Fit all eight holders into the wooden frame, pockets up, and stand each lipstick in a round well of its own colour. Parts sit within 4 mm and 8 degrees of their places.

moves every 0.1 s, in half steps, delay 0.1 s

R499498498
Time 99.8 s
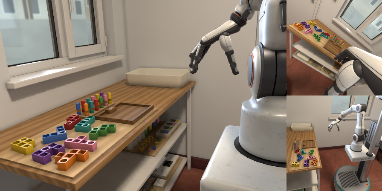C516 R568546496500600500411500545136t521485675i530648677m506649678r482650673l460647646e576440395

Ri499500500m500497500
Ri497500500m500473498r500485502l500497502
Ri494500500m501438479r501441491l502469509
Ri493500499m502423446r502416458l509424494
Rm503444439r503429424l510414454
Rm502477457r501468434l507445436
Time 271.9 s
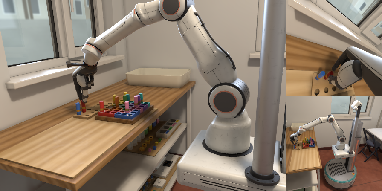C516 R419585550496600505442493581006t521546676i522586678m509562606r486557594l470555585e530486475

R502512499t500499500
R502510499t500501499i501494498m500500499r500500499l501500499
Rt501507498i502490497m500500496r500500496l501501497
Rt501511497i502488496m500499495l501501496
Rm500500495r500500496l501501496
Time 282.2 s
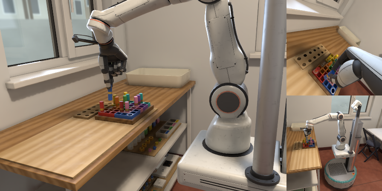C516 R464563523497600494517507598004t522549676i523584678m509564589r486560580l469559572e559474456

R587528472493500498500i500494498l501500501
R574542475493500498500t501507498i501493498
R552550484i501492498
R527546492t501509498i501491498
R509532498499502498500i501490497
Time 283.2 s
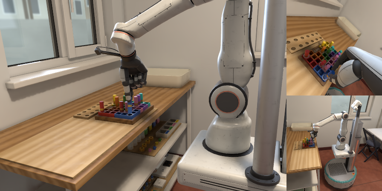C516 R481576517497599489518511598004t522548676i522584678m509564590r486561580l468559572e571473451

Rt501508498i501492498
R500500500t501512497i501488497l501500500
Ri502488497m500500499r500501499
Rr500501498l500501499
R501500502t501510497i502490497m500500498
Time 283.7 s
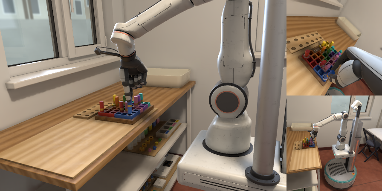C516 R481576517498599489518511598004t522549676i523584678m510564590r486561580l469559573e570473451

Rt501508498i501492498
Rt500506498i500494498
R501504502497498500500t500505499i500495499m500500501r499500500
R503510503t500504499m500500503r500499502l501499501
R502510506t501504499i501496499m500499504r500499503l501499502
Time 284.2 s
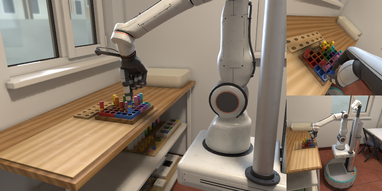C516 R481577517498599488517512598004t521548677i522584679m510564590r486561580l468559573e570473452

R502508506m499499504r500499503l501499503
R502506496510500499500t500503500i500497499m499499504r500499503l501499503
R500506484517500498500t500502499i500498499m500500504r500499504l501499504
R498502486514500498500m500500504r500499504
Rm500500504r500499503l501499503
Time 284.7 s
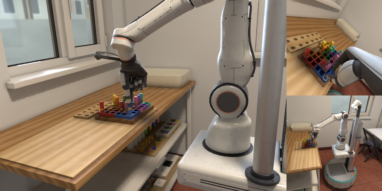C516 R481579516499600497517503598005t522548677i522585678m509562597r486559586l469557578e570473452

Rt500504499i500496499r500499502
Rt501508498i501492498m499500500r500500499l501500500
R500500500502500499500t501512497i502488496m500500496r500501496l500501497
R498508491510500496500t501513497i502487496l501501497
R497516481520500496500t501509498i501491498r500500498
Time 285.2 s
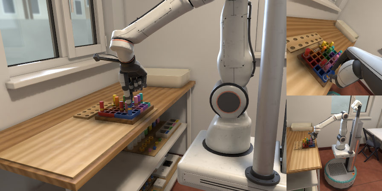C516 R481580516500600500517500598003t522549676i523583678m509562596r486559585l470557577e569473452

R498518486517500495500t500503499i500497499m500500501r500500501l500500501
R500516497t500499500i500501500m499500503r500499503l500499502
R501510502t500498500i500502500
R501504502498500501500t500498500i500502500r500500501
Rt500497500i499502500
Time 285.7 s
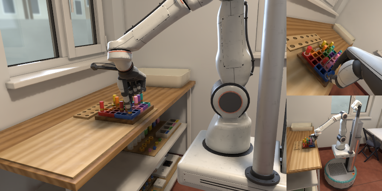C516 R480583514502600507517492598006t521546677i522586678m508562598r486558587l470556579e566473453

R502498499i499503500
R502494499i499503500m500500502r500500502l500500502
R500490500t500499500m500500503r500500503
R500478500i500502500m500500503r500498504l500500502
R500466497t500498500i500503500m499500503r500499504l501500502
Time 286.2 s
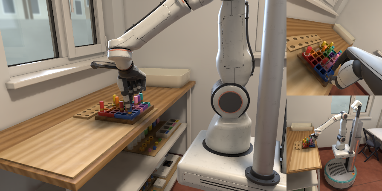C516 R480581514502600507517492598010t521544677i522589678m509562601r486558590l469556581e567473452

R494452484497500500500t500493500i500508500m499500503l501500502
R485444468496500501500t500487500i500513500r500500503l500500503
R477438456493500504500i500511500m499499502l500500502
R475440450491500502500
R479456455490500501500i500502500
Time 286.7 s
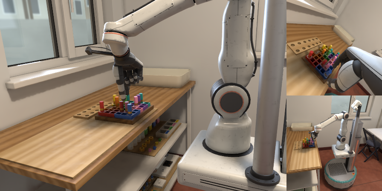C516 R476566505500600503518497598029t521531677i523601678m507562605r486557594l469556584e572473451

R484478466l501499501
R491492484496500501500
hold
hold
hold
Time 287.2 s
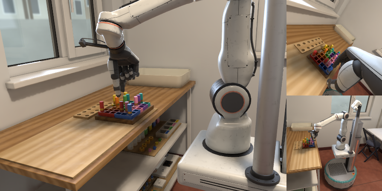C516 R473563500499600500518500598030t521531677i523602678m507562605r486557594l470555585e572473451

hold
hold
hold
R502500499
hold
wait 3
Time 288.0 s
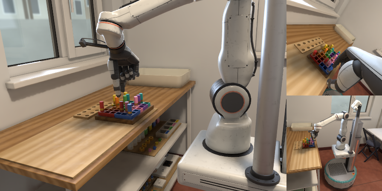C516 R474563500499600500517500598030t521531677i523602678m507562605r486557594l470555585e572473451

hold
hold
hold
hold
hold
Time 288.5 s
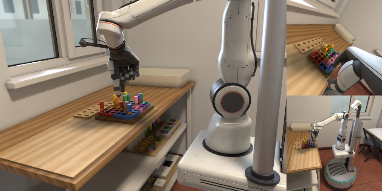C516 R474563500499600500517500598030t521531677i523602678m507562605r486557594l470555585e572473451

hold
hold
hold
Ri499500500
hold
hold
hold
hold
hold
hold
hold
hold
hold
hold
hold
hold
hold
hold
hold
hold
hold
hold
hold
hold
hold
hold
hold
hold
hold
hold
hold
hold
hold
hold
hold
hold
hold
hold
hold
hold
Ri500500499
Ri500500499m499500500
Ri500501500
Ri500500501
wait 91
Ri500499499
done
